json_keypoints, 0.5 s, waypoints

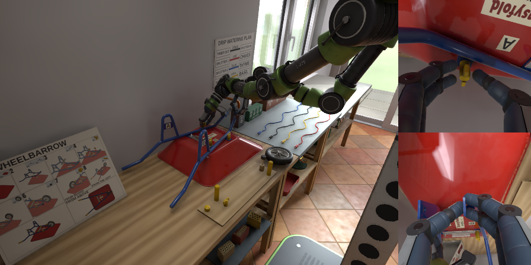R 606 -88 174, 0 38 -93, -100 0 0, 0, tips 0 -7 144, 12 7 145, -12 6 146. L 716 49 132, 37 7 -92, -11 99 3, 20, tips 0 19 145, 12 -18 147, -12 -18 147. Base. Camera -59 967 730, 58 -66 -48, -75 -66 1
{"right": {"points": [605.9, -132.8, 285.1, 615.9, -87.7, 173.9, 595.9, -87.8, 173.9], "thumb": [0.0, -6.7, 144.1], "index": [11.5, 7.0, 145.4], "middle": [-11.5, 6.3, 145.5]}, "left": {"points": [670.8, 40.7, 243.4, 713.4, 69.2, 133.0, 718.0, 29.2, 131.8], "thumb": [0.0, 19.3, 145.3], "index": [11.5, -18.0, 146.9], "middle": [-11.5, -17.9, 146.7]}, "base": [0.0, 0.0, 0.000]}

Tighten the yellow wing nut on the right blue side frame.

{"right": {"points": [606.1, -133.0, 278.9, 616.0, -88.3, 167.5, 595.9, -88.4, 167.5], "thumb": [0.0, 19.6, 127.7], "index": [11.5, -18.2, 130.6], "middle": [-11.5, -17.7, 131.5]}, "left": {"points": [673.3, 62.6, 243.7, 721.8, 72.9, 132.6, 713.7, 33.4, 132.8], "thumb": [0.0, 19.9, 145.3], "index": [11.5, -18.2, 147.0], "middle": [-11.5, -18.4, 146.6]}, "base": [0.0, 0.2, 0.000]}
